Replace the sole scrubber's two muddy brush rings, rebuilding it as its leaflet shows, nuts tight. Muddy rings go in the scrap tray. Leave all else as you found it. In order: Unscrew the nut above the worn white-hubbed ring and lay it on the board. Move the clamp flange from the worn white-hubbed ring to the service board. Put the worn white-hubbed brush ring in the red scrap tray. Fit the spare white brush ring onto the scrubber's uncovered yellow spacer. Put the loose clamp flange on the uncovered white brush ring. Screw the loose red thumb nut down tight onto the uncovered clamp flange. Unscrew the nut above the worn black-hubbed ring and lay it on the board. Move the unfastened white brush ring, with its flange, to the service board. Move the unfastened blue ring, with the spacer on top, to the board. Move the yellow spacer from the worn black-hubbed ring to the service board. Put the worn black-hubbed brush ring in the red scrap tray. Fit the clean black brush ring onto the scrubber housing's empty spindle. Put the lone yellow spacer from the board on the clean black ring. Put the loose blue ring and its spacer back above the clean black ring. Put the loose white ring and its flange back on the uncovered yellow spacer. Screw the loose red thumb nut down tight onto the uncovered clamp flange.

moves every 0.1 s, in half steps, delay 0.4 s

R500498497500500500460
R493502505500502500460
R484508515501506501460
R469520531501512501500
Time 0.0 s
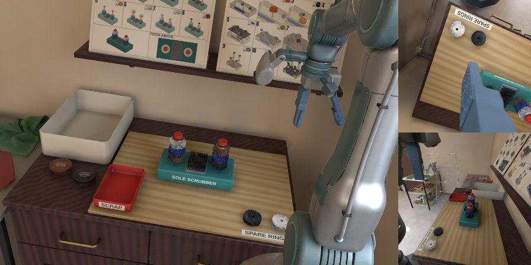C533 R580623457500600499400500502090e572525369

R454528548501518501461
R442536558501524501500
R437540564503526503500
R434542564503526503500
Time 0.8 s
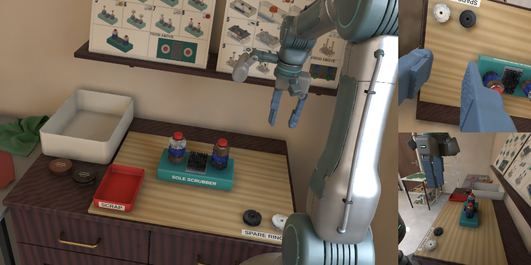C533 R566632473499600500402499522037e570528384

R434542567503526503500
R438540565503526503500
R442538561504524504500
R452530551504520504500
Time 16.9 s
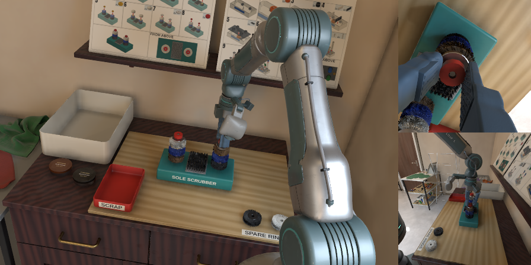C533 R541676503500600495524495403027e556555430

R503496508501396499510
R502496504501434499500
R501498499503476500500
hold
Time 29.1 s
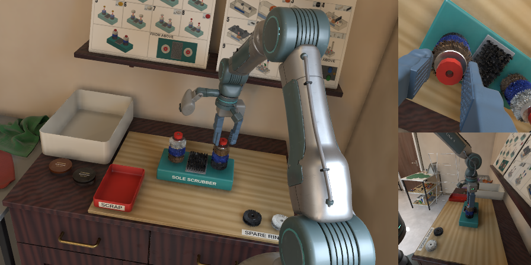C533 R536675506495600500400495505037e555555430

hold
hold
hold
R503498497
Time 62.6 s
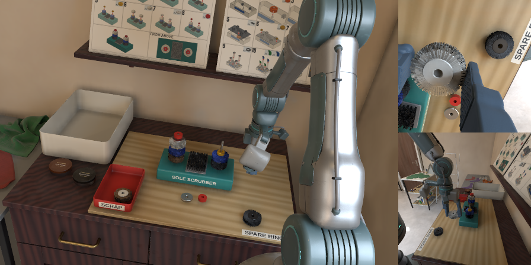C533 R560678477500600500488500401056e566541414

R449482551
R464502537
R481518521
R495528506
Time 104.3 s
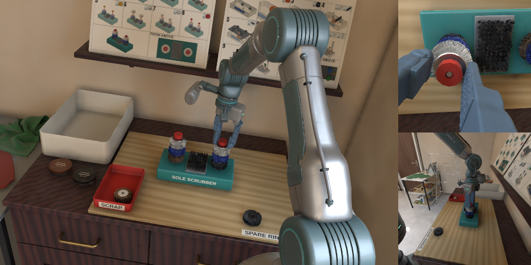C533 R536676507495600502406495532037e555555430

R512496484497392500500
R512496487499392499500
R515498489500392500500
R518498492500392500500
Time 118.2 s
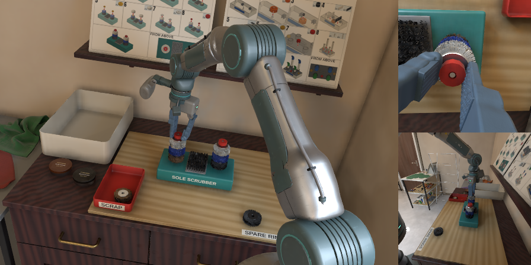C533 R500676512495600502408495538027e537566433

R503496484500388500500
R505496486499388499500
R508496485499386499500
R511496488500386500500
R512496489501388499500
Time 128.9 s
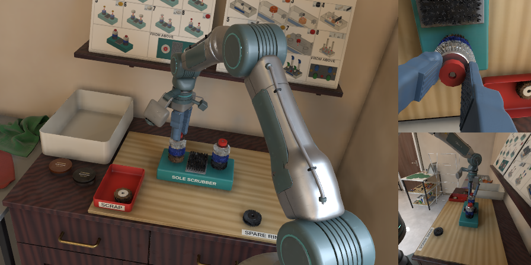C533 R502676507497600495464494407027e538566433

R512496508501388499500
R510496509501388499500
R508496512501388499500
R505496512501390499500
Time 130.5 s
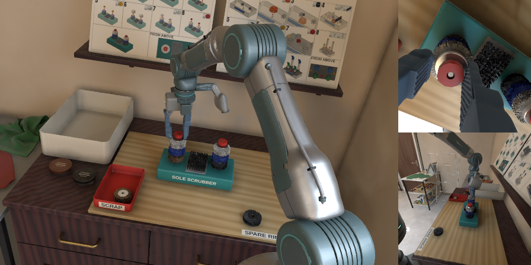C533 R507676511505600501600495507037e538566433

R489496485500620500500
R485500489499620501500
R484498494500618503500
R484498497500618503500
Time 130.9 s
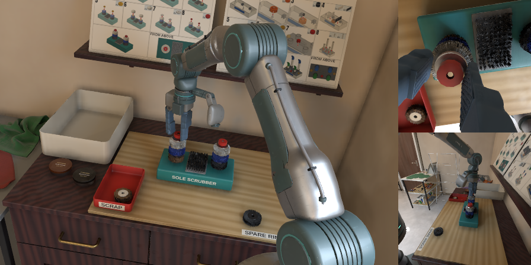C533 R506676508504600497579495439037e538565433

R486496501499618501500
R485496505499620501500
R486496509501620501500
R491496510501618501500
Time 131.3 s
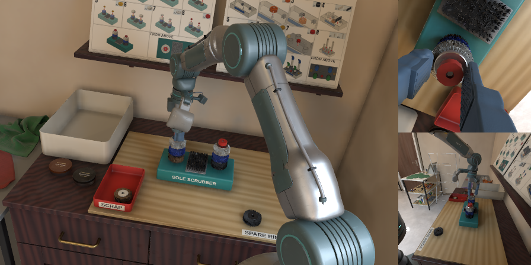C533 R503676506500600495503495400037e537565433

R495496512501618501500
R498498517501620501500
R501498517501614501500
R506496508501580501500
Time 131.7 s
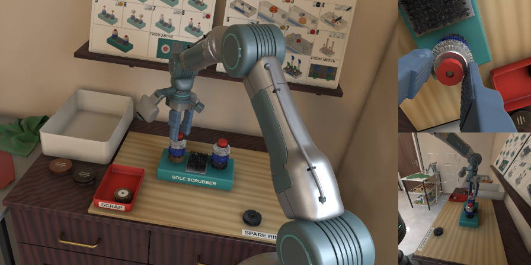C533 R500676508496600496425495435037e537566433

R510496501501542501463
R508496497501516501500
hold
hold
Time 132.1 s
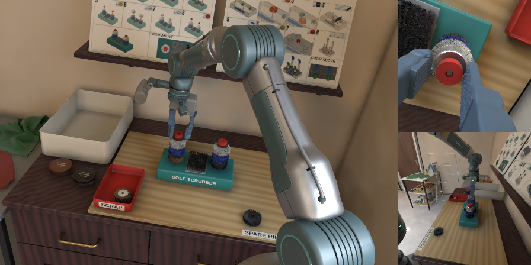C533 R499676511495600500401495515037e537567433

hold
hold
hold
hold
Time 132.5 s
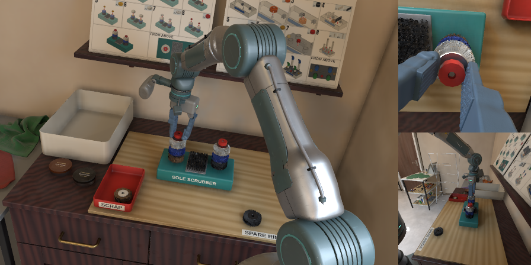C533 R499676512495600502406494534027e537566433

R501496493499454499500
R501496487500408497500
R503496484500390497500
R506496484499390499500
R509496487499390499500
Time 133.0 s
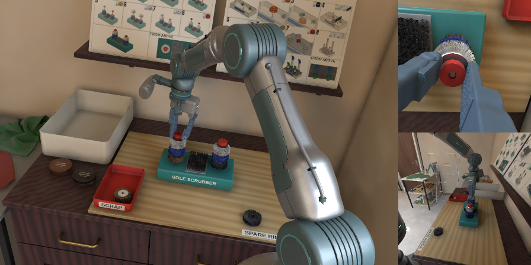C533 R499676512494600502405494531027e537566433

R511496488499388499500
R512496489499388499500
R515496492501388499500
R515496495501388499500
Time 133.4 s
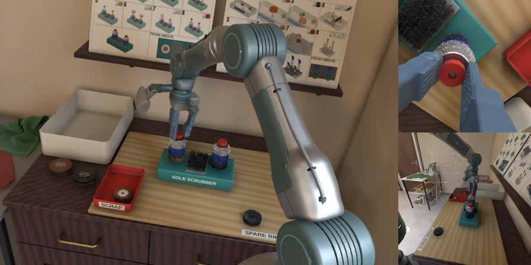C533 R500676509495600498412495453027e537566433

R515496498500388497500
R516496501500390497500
R516496503501390499500
R514496505501388499500
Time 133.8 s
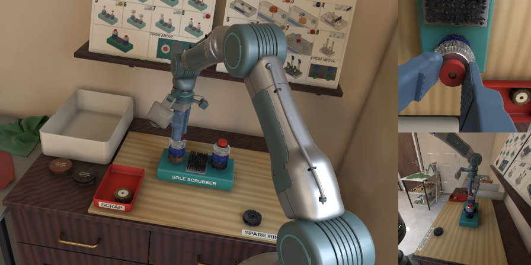C533 R502676507498600495485494401027e538566433

R512496508501388499500
R510496509501390499500
R508496512501390499500
R505496512503388500500
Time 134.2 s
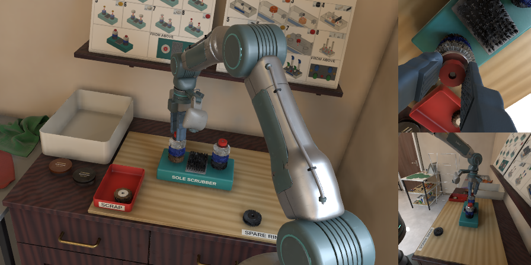C533 R505676508503600495562494422027e538566433

R502496513503396500510
R502496507503434500500
hold
hold
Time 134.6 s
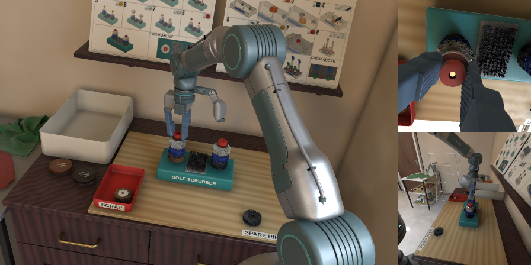C533 R506676510505600498598495481027e537567434

hold
R506496497500510500500
R508496494500526500500
R508498488500564500500
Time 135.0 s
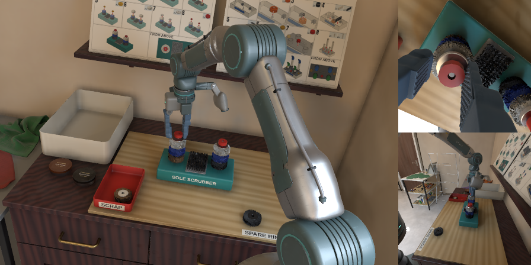C533 R506676512505600501598495521037e537566433

R503498481500598500500
R499498480500616500500
R495496482500620500500
R491498483499620501500
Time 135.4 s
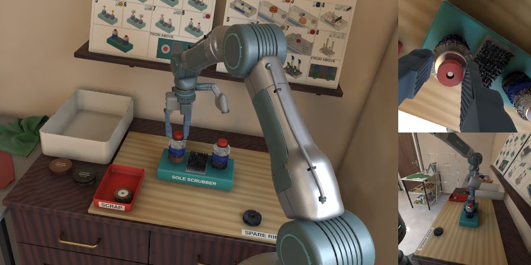C533 R507676511505600500600495507037e538566433

R488498486500620503500
R485498489500620500500
R484496494500620500500
R484498497500620503500
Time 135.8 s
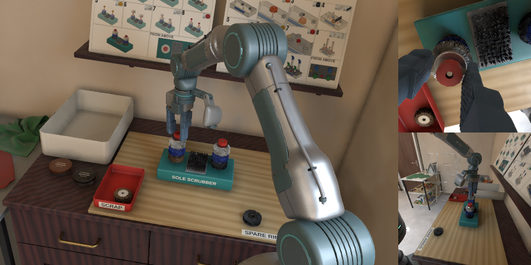C533 R506676508504600496571494430037e538565433

R486496501500620503500
R486496504500620503500
R486498509501618501500
R489498512501618501500
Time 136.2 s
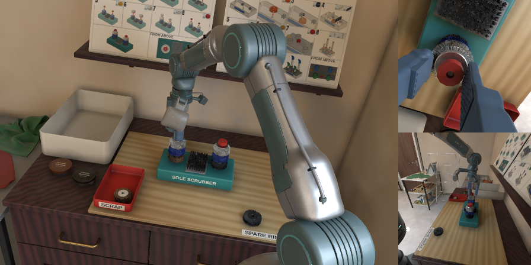C533 R502676506500600495480495402037e537565433

R494496513500620503500
R498494514500620503500
R502496515501612501500
R506496508500580500500
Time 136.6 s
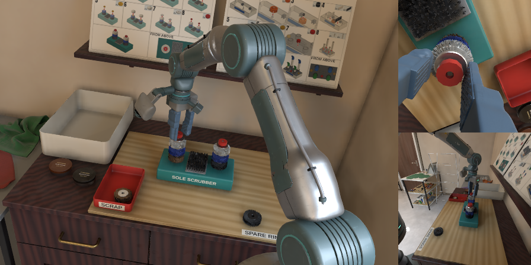C533 R499676508496600497418495444037e537566433

R509498502500544500463
R508496500503516500500
R506496497503504500500
hold
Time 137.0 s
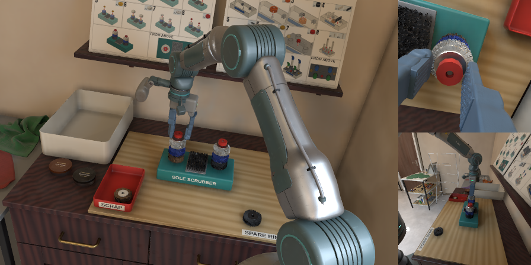C533 R499676511495600501403495523037e537567433

hold
hold
hold
R501496493500454500500
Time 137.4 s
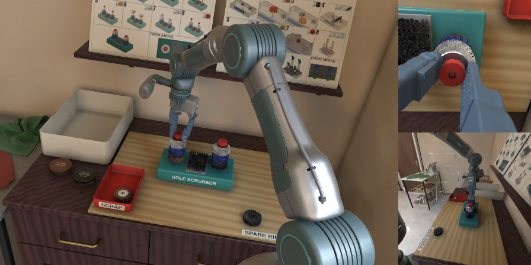C533 R500676512495600502407495535027e537566433

R501496487499408499500
R503496484499388499500
R505496486500388500500
R508496485500388500500
R511496488499390499500
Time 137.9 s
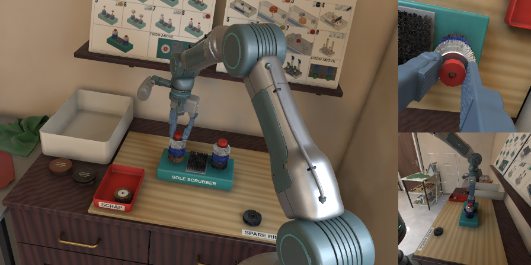C533 R499676511495600500400495503027e537566433

R512496489500390497500
R514496491501388499500
R515496495501388499500
R515496498501388499500
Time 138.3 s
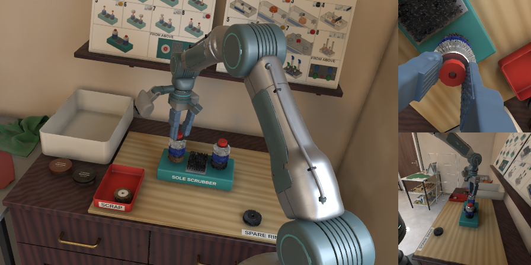C533 R500676508495600497423494436027e537566433

R516496501501388499500
R516496503501388499500
R514496505501388499500
R512496508501388499500
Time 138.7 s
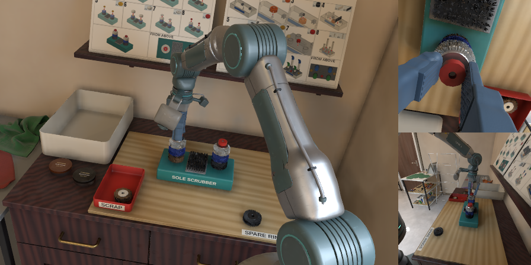C533 R503676507500600494504495400027e538566433

R510496509501390499500
R509496511501390499500
R505496512503388500500
R503496511503396500510
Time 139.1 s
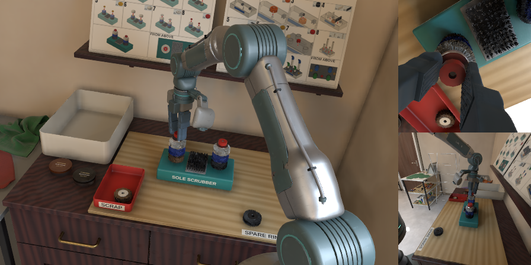C533 R506676508503600496576495436027e538566433

R502496507503434500500
hold
hold
hold
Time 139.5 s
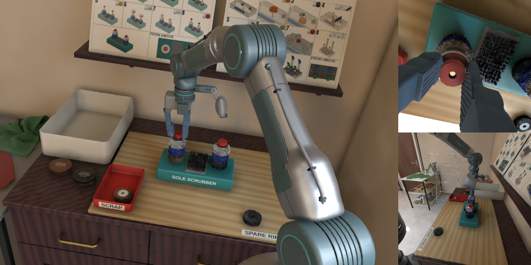C533 R506676510505600499600495501027e537566433

R506496497500510500500
R508496494500526500500
R507496490500562500500
R503498484500598500500
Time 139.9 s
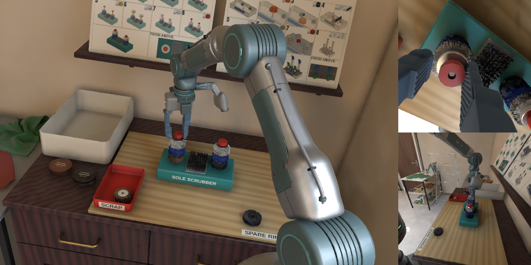C533 R506676511505600501598495521037e537566433

R499498480500616500500
R495498482500620500500
R491496483500620500500
R488498486499620501500
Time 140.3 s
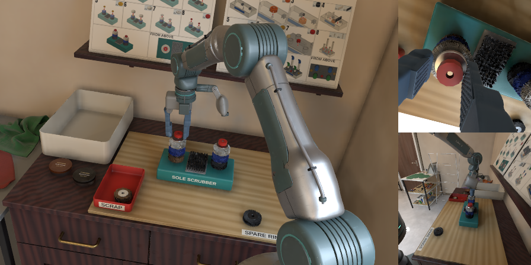C533 R507675510505600499597495478037e538566433

R487498488500620503500
R485498492501620501500
R484496497499620501500
R483496501499618501500
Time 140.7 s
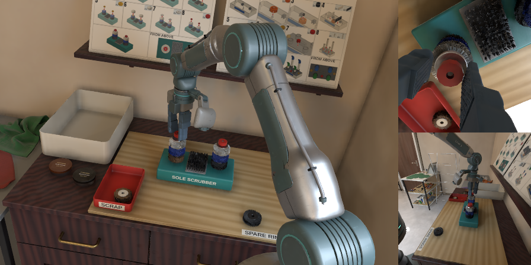C533 R505675507504600496554494416037e538565433

R486498506500618503500
R488496508501620501500
R492496512501620501500
R494496513501620501500
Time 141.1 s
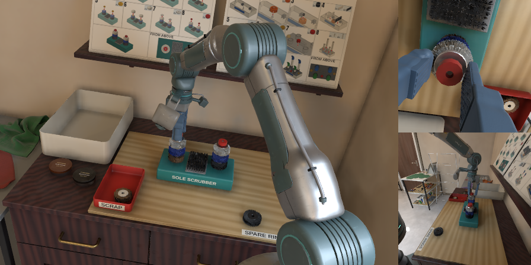C533 R501675507498600495460494409037e537566433

R497496516501620501500
R501496514501612501500
R506498508501580501500
R510498501501542501463
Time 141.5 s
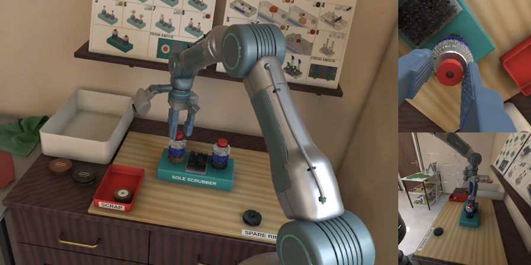C533 R499675509496600498407495463037e537566433

R507496498501516501500
hold
hold
hold
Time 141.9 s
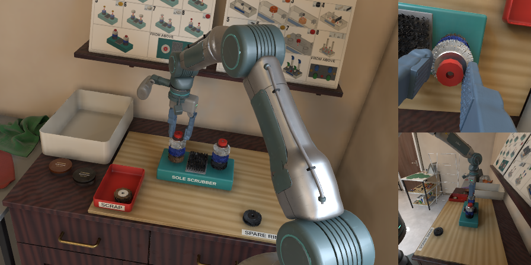C533 R499676512495600501406495533037e537566433

hold
hold
hold
R501496493499454499500
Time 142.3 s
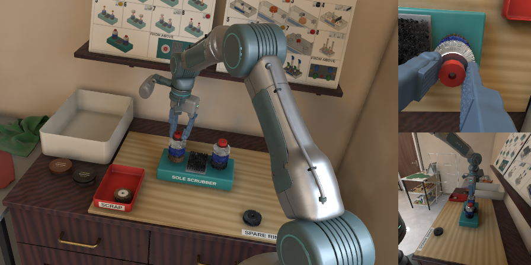C533 R499676512494600502406494534027e537566433

R501496487500408497500
R503496484501388499500
R506496484500388500500
R509496487499388499500
R511496488499388499500
R512496489500388497500
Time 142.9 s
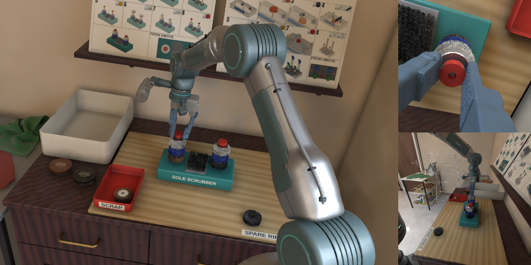C533 R499676510495600500400495493027e537566433

R515496492500390497500
R515496495500390497500
R515496498501388499500
R516496501501388499500
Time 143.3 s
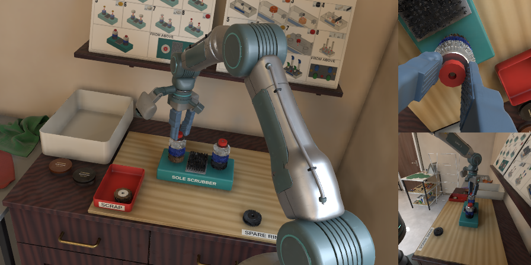C533 R501676508496600496430494429027e538566433

R516496503501388499500
R513496506501388499500
R512496508501390499500
R510496509501390499500
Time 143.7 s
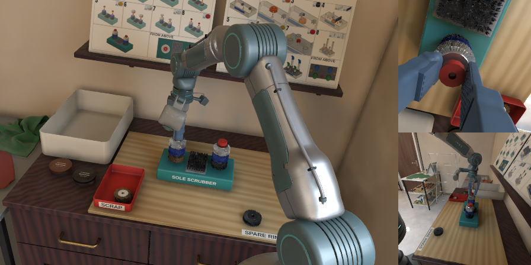C533 R504675507500600495515495401027e538566433

R508496512501388499500
R505496512501388499500
R503496511503396500510
R502496507503434500500
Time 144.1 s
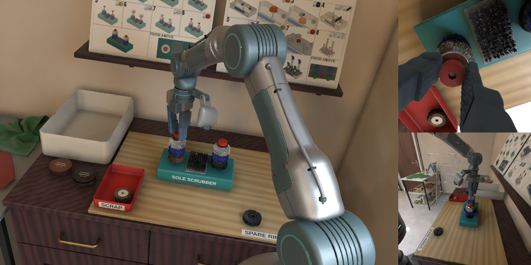C533 R506675508503600496576495435027e538566433

hold
hold
hold
R504496496500510500500
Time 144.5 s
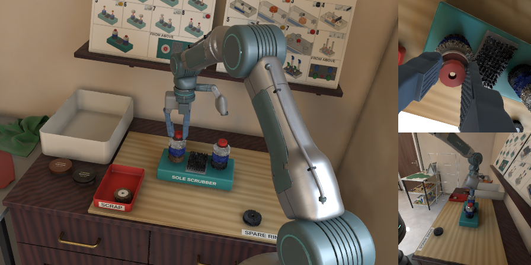C533 R506675511505600500599495510027e538566433

R508496494500526500500
R508496488500562500500
R505498483500598500500
R499498480500616500500
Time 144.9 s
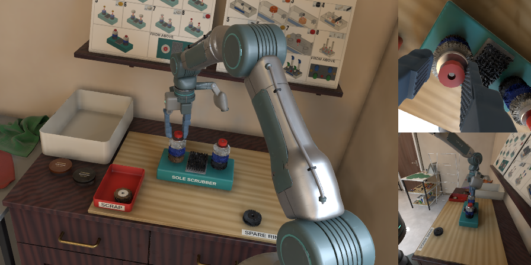C533 R506675512505600501598495521037e537566433

R493498481500620500500
R491496483500620500500
R488498486500620503500
R485498489500620503500
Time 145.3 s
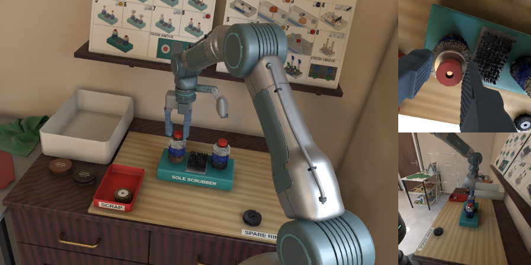C533 R507675510505600499597495478037e538566433

R485498492499620501500
R484496497499618501500
R486498501500618500500
R485496505501620501500
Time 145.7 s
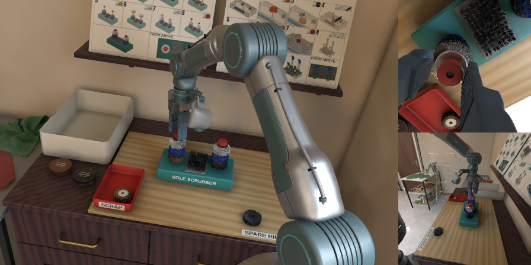C533 R505675507503600496545495411037e538565432

R486496509501620501500
R491496513500620503500
R494498513500618503500
R498496514501618501500
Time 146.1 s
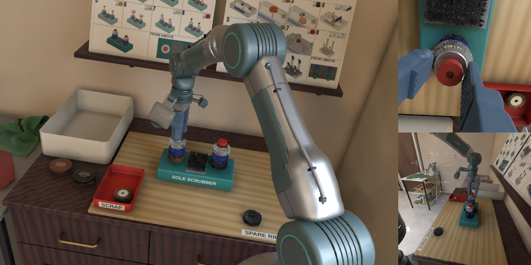C533 R501675507499600495460495409037e537566433

R501496514501612501500
R506496508501580501500
R510498501501544501463
hold
